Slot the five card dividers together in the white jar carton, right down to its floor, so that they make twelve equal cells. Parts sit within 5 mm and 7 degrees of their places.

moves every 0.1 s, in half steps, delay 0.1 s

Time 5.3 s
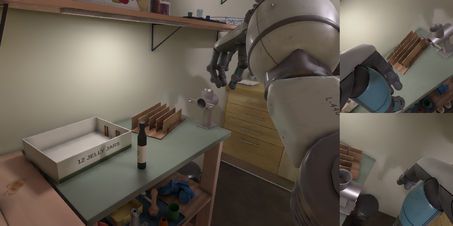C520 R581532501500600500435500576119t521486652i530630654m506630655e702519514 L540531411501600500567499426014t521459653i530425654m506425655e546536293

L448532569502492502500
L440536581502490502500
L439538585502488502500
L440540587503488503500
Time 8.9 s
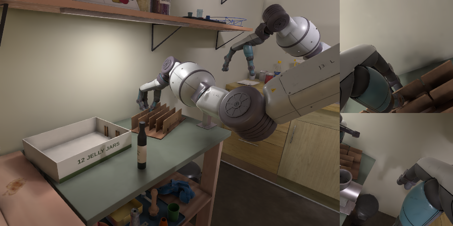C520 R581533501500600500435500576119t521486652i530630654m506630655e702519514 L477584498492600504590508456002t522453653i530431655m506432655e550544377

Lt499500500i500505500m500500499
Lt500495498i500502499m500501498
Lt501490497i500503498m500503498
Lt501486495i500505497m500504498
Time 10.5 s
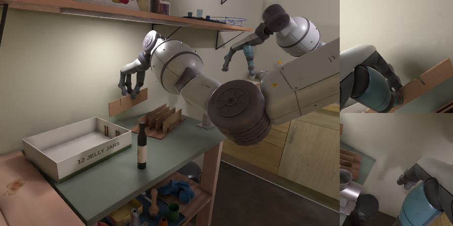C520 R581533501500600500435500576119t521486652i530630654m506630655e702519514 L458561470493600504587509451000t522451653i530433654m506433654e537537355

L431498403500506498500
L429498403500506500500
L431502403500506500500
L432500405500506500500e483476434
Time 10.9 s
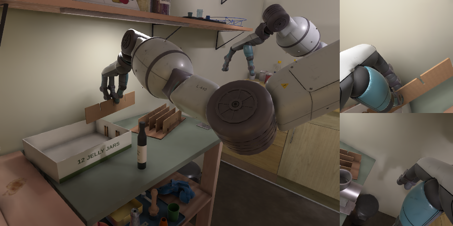C520 R581533501500600500435500576119t521486652i530630654m506630655e702519514 L442561448494600505584508446000t522451653i530433654m506433654e534534342

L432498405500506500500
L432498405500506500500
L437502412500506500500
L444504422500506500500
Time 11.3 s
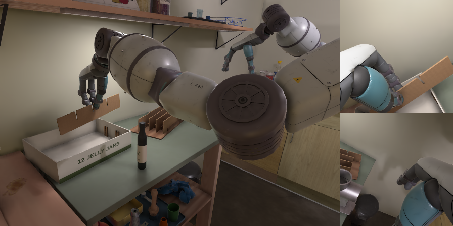C520 R581533501500600500435500576119t521486652i530630654m506630655e702519514 L428561430494600505582508443000t522448652i530434653m506436653e531529330

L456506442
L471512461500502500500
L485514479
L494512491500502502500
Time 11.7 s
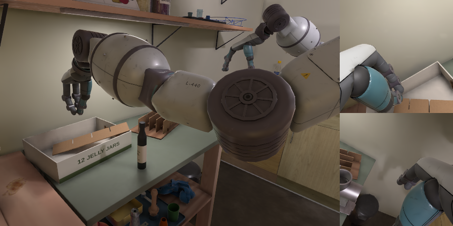C520 R581533501500600500435500576119t521486652i530630654m506630655e702519514 L423563423494600505581508442000t521448652i530434653m506437653e530528327

L500510498
hold
L500502500t501495498i499503499m499500500
Lt500501500i499500500m499498501
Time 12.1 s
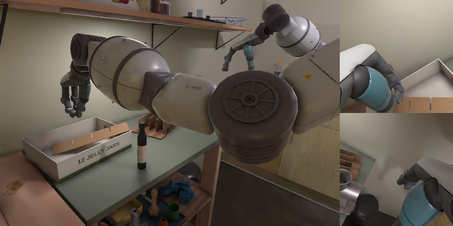C520 R581533501500600500435500576119t521486652i530630654m506630655e702519514 L423564422493600505580509441000t521449652i530434654m506436653e531528326

Li500499500m500498501
Lt500501500i500499500m500498501
L502502500502504498500t500510502i501491502m500490502
L504506501503510497500t501523502i500482502m500478502
L508512500505518495500t501531502i500471501m500465501
L511516502509524494500t500531500m500474499
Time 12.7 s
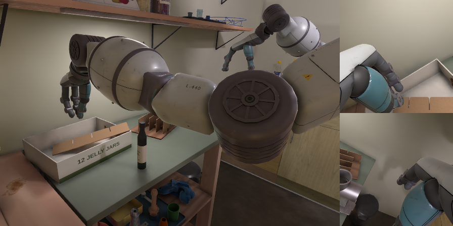C520 R581533501500600500435500576119t521486652i530630654m506630655e702519514 L424565423495600507578508438022t522463654i530421656m506421656e531528326

L512518499510528492500i500479499
L512520499510532490500m500492499
L513520501512532489500t500503499
L513522503512532491500
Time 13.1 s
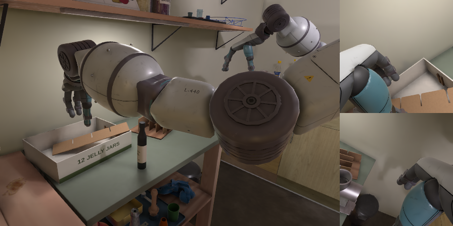C520 R581533501500600500435500576119t521486652i530630654m506630655e702519514 L427568423503599514564509423071t521488654i530396655m506398654e530528327

L513528503512532491500
L511530502510532490500
L511532502510528492500
L509532502508524492500
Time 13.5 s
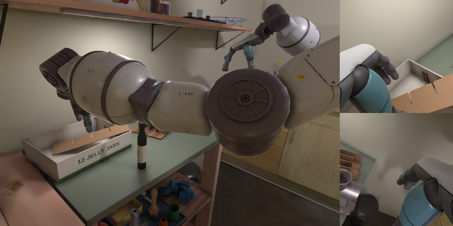C520 R581533501500600500435500576119t521486652i530630654m506630655e702519514 L430575424514597521544513411072t521488653i530395655m506396654e530527334

L507526503505518495500
L504516501503512497500
hold
hold
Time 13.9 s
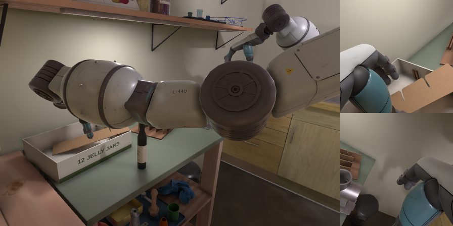C520 R581533501500600500435500576119t521486652i530630654m506630655e702519514 L431579424518596522536515408072t521488653i530395655m506396654e529526339

hold
hold
hold
L503516503
L506530507
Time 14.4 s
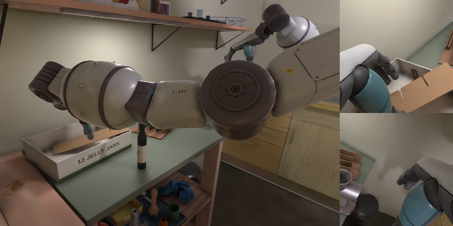C520 R581533501500600500435500576119t521486652i530630654m506630655e702519514 L431579424518596522536515408072t521488653i530395655m506396654e529526340

L506540509
L504534509
L506530507
L506524507
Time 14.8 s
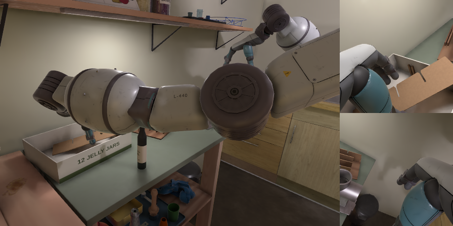C520 R581533501500600500435500576119t521486652i530630654m506630655e702519514 L432586426519596522536515408072t521488653i530395655m506396654e530528342

L502514502
hold
hold
Lt500495500i500503500m500503500
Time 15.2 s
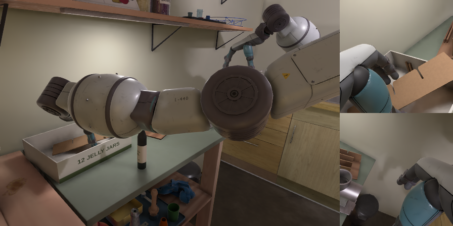C520 R581533501500600500435500576119t521486652i530630654m506630655e702519514 L433588426518596522536515408072t521488653i530395655m506396654e530528343

Lt500493500i500505500m500505500
Lm500505500
Lt500495500i500505500m500505500
Lt500497500i500505500m500505500
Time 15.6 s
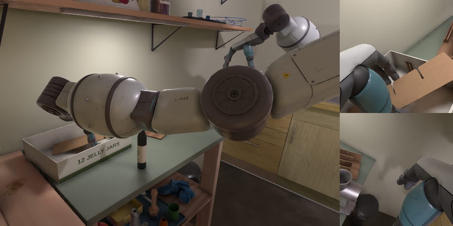C520 R581533501500600500435500576119t521486652i530630654m506630655e702519514 L433588426518596522536514408061t522482653i530400655m506401654e530528343

Lt500497500i500505500m500505500
Lt500501500i500501500m500501500
Lt500496500i500502500
Lt500491499i500504499m500502499
Lt501487499i500506499m500503499
hold
Lt501488498i500508499m500505499
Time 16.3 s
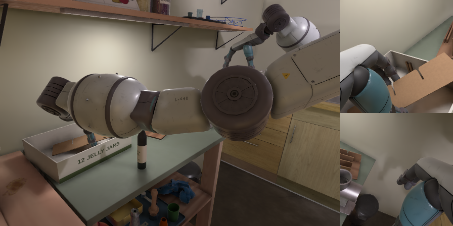C520 R581533501500600500435500576119t521486652i530630654m506630655e702519514 L433588426518596522536514408056t522480653i530403654m506403654e530528343

hold
hold
L500492502t500488499
L500482502498498500500
L502472502491494506500
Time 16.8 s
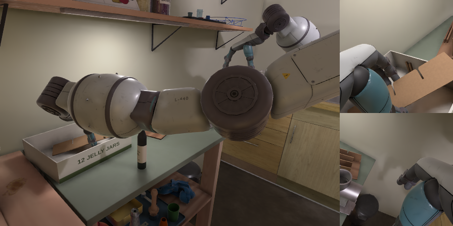C520 R581533501500600500435500576119t521486652i530630654m506630655e702519514 L433587427518596522536514408056t521480653i530404654m506403654e530528342

L502470502486490509500
L505468503484490512500
L503466503484490512500
L505470503482488512500
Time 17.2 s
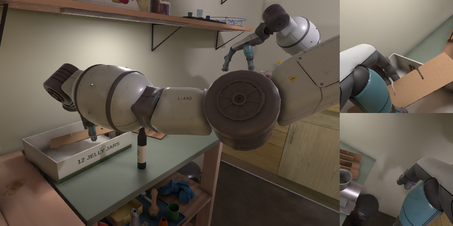C520 R581533501500600500435500576119t521486652i530630654m506630655e702519514 L433581426510599512542507410056t521480653i530404654m506403654e531530335

L503470505482488512500e495490470
L505472503484484512500
L507476503488480509500
L511486502493472506500
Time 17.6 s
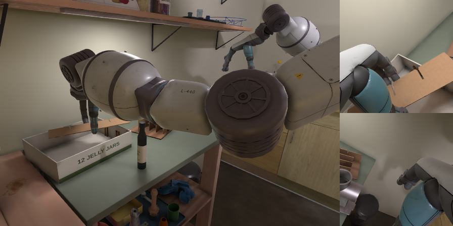C520 R581533501500600500435500576119t521486652i530630654m506630655e702519514 L433575427502600502550501414056t521480653i530404654m506403654e530528329

L513494503498468500500
L515500501500464500500
L512502499502464500500
L515502501502464500500
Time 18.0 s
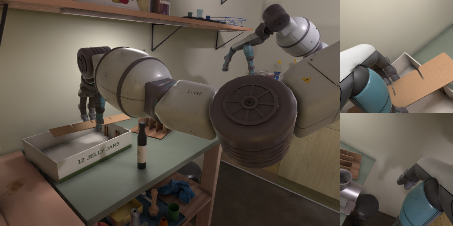C520 R581533501500600500435500576119t521486652i530630654m506630655e702519514 L436574427500600501571500429056t521480653i530404654m506403654e532531325

L515502501500464498500
L515500501500464498500
L515502501500464500500
L515502501500464500500
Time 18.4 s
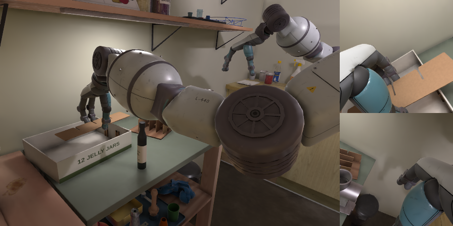C520 R581533501500600500435500576119t521486652i530630654m506630655e702519514 L439575427501600502585500447056t521480653i530404654m506403654e535535324

L515502503500464500500
L513500503498464500500
L515504501498464498500
L515502503498464498500
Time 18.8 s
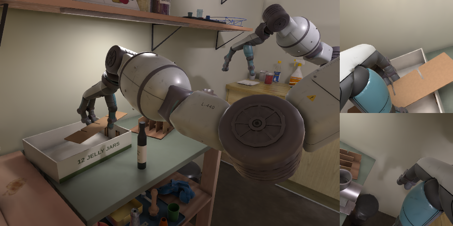C520 R581533501500600500435500576119t521486652i530630654m506630655e702519514 L442575427501600502596500473056t521480653i530404654m506403654e537538328

L515504501498464500500e505510521
L515502501498466500500
L515500501498466500500
L513500503498468498500
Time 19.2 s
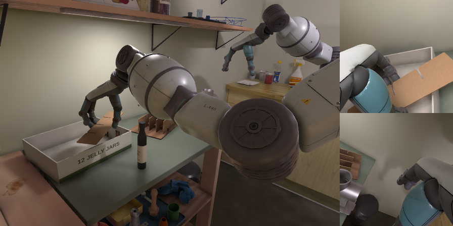C520 R581533501500600500435500576119t521486652i530630654m506630655e702519514 L444575427501600502600499495056t521480653i530404654m506403654e538540332

L511502502498472498500
L509506502498480498500t502488499
L504510501500488500500
L502512500500494500500
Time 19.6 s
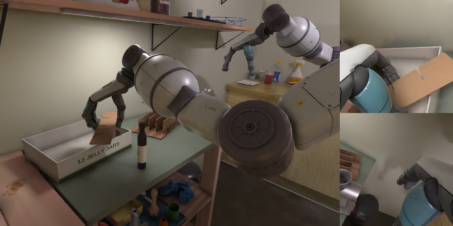C520 R581533501500600500435500576119t521486652i530630654m506630655e702519514 L447576428501600502599499513056t522480653i530404654m506403654e539542336

L502514500
hold
L500502500498500500500
hold
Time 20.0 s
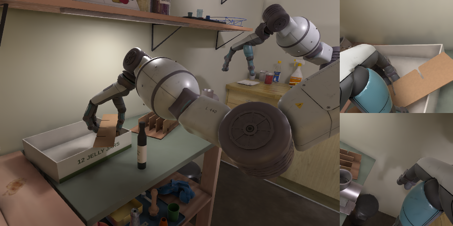C520 R581533501500600500435500576119t521486652i530630654m506630655e702519514 L447578428501600501599499514056t522480653i530404654m506403654e540543337

L500500500
hold
L502504502500498500500
L504510501500492500500
L506516501
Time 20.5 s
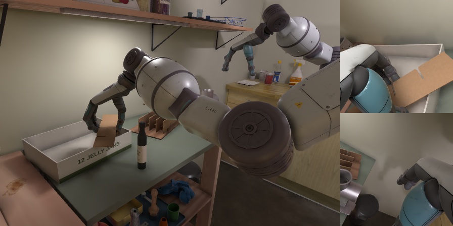C520 R581533501500600500435500576119t521486652i530630654m506630655e702519514 L447578428501600501599499515056t522480653i530404654m506403654e540543338

L504516499498496498500t500488498
L500512500
L500508500
Lt500494500i500504500m500502500
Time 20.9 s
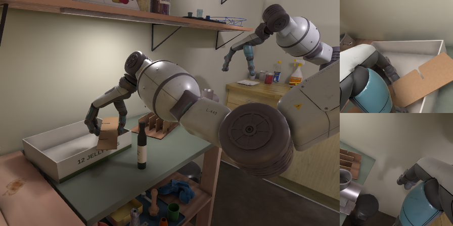C520 R581533501500600500435500576119t521486652i530630654m506630655e702519514 L448582428502600500598498518056t522480653i530404654m506403654e541544339

Lt500500501i500501500m500501500
Lt500501500i500499500m500499500
hold
Lt500500499i500499500m500498500
Lt500501500i500499500
Lt500505500i500495500m500495500
Lt500506500i500494500
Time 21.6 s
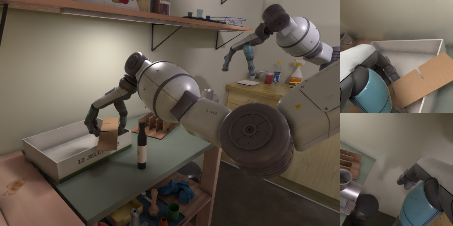C520 R581533501500600500435500576119t521486652i530630654m506630655e702519514 L448582428502600500598498518061t522483653i530402654m506401654e541544338

Lt500504500i500496500m500497500
hold
L500490500
L500474500
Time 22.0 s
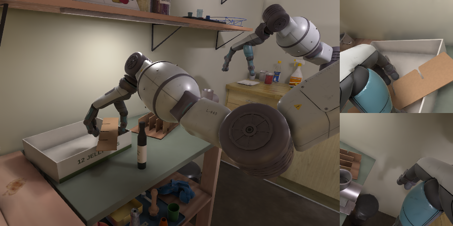C520 R581533501500600500435500576119t521486652i530630654m506630655e702519514 L448581428502600500598498518070t522487653i530397654m505398654e541544338

L494464499503498495500t500499500
L487468499504498483500
L481480498506498472500t500495500i499504500m500503500
L479494498507500466500t500492500i499507500m500507500
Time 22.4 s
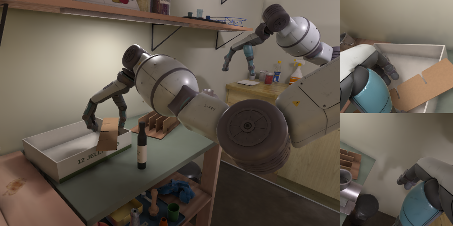C520 R581532501500600500435500576119t521486652i530630654m506630655e702519514 L447575427509600502598491519069t522487653i530397654m505398654e538540342

L479506498506500462500t500489500i500510500m500510500
L477508499508500461500t500489500i500511500m500511500
L477506499508498463500t500490500i500512500m500511500
L477508497508498463500t499492500i500505500m500505500
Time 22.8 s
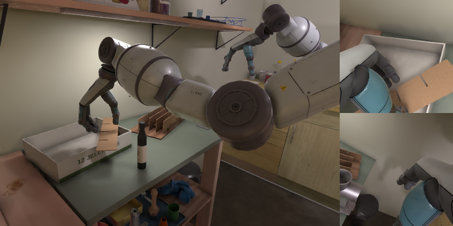C520 R581533501500600500435500576119t521486652i530630654m506630655e702519514 L443576427535593507592464518046t522475653i530408654m506409654e534532352

L479508498507498466500t499498500i500504500m500505500
L479508498506498470500t500498500i500503500
L484506500505500476500t500500499i500502500m500501500
L490506500504500483500t501495499i500504499m500502499
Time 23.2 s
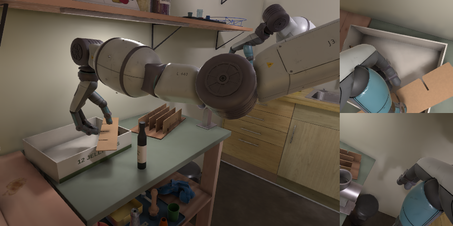C520 R581533501500600500435500576119t521486652i530630654m506630655e702519514 L440577427558581512579441516035t521470653i530415654m506415654e529519364

L493502497502500491500t500498500i500501500m500501500
Lt500498500i500502500
Lt500495500i500504500m500502500
L500502500t500501500i500499500m501500500
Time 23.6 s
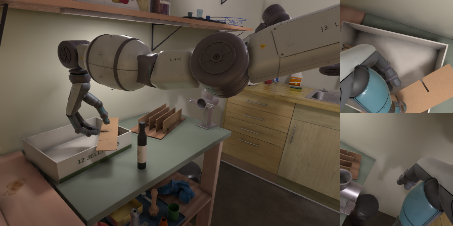C520 R581533501500600500435500576119t521486652i530630654m506630655e702519514 L440577427561578513577438515031t522468653i530417654m506416654e527515367

Lm500499500
Lm500499500
hold
L504502499
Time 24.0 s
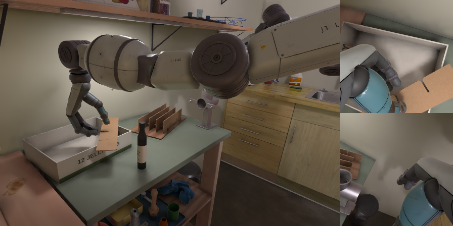C520 R581533501500600500435500576119t521486652i530630654m506630655e702519514 L440577427561578513577438516032t521468653i530416654m506416654e527515367

L508508500
L513512501
L513512503502502498500
L515514503
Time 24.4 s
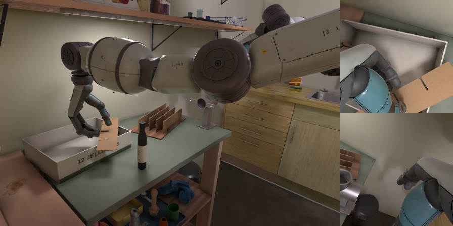C520 R581533501500600500435500576119t521486652i530630654m506630655e702519514 L442580428561578513577437515032t521468653i530416654m506416654e529518366

L513514503
L511510502
hold
hold
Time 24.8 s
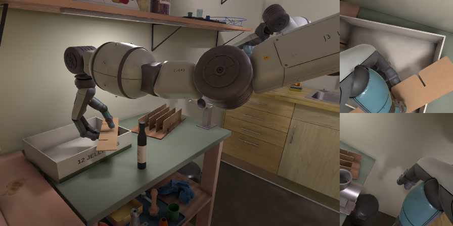C520 R581533501500600500435500576119t521486652i530630654m506630655e702519514 L444581428561578513576437515032t521468653i530416654m506416654e530521365

L500500500
Lt500497500i500502500m500503500
Lt500496500i500504500m500505500
hold
Lt500497500i500504500m500505500
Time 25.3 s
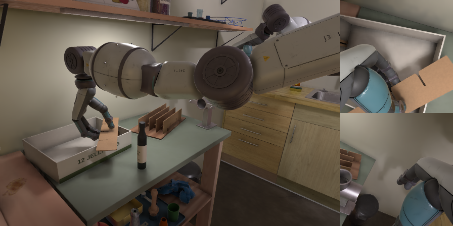C520 R581533501500600500435500576119t521486652i530630654m506630655e702519514 L444581428562578513576437515026t522465653i530419654m506420654e530521365

Lt500497500i500504500m500505500
Li500504500m500505500
Lt500497500i500504500m500505500
Lt500497500i500504500m500505500
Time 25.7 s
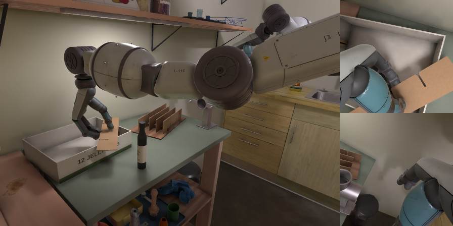C520 R581533501500600500435500576119t521486652i530630654m506630655e702519514 L444581428562578513576437515018t522462653i530423654m506426654e530521365

Lt500497500i500504500m500505500
Lt499497500i500504500m500505500
Lt499497500i500505500m500505500
Lt500501500i500505500m500505500
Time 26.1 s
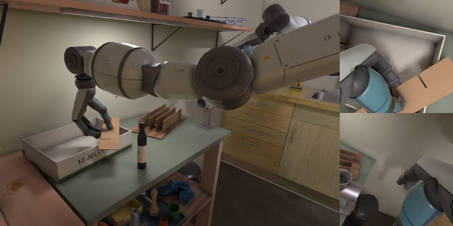C520 R581533501500600500435500576119t521486652i530630654m506630655e702519514 L444581428562578513576437515010t521460653i530428655m506431655e530521365

Li500505500m500500499
Lt500497499i500501499m500501499
Lt500490498i500502499m500501499
Lt501486497i500504498m500504499
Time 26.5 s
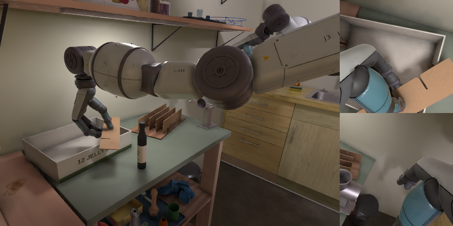C520 R581533501500600500435500576119t521486652i530630654m506630655e702519514 L444581428562578513576437515008t521460653i530431654m506432654e530521365

Lt501487497i500505498
Li500506498m500505498
Li500506498
hold
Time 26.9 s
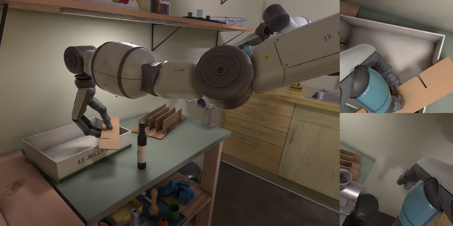C520 R581533501500600500435500576119t521486652i530630654m506630655e702519514 L444581428562578513576437514005t522458653i530432654m505433654e529520365

Lt501488497
L500502500
L502494500
L504482501498500502500
L511470502497500507500
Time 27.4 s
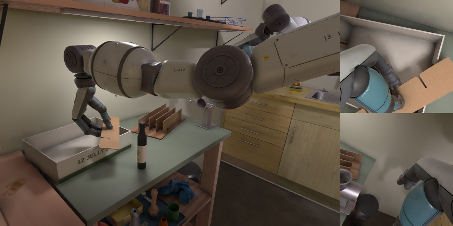C520 R581533501500600500435500576119t521486652i530630654m506630655e702519514 L444579428561578512577438515002t522456653i530433653m505434654e529521364

L517460502497500513500m501505499
L521458503497500521500e511540450
L523460503495500526500t500490497e513540446
L521466503495500532500i500503499
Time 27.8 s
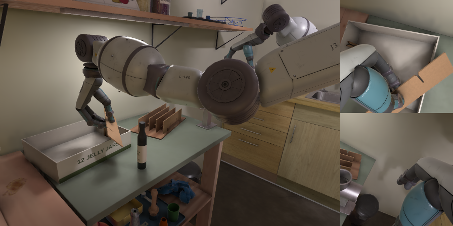C520 R581532501500600500435500576119t521486652i530630654m506630655e702519514 L447572429550586511584449516000t522455653i530434653m506437653e532528355

L519472504493500534500
L518474506492502537500t500490497i500504499
L513476503492504539500
L502480500494510536500
